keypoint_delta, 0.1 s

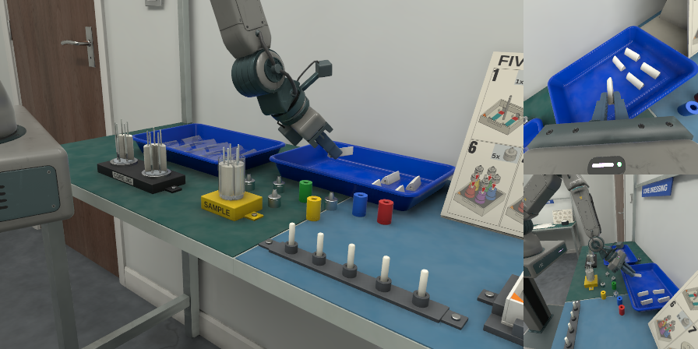R 140 228 847, 65 67 37, 35 17 -92, 11. Base. Camera 304, 1 31 95, 100 -2 0

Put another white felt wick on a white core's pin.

R447478523533482471512492480 B500500500
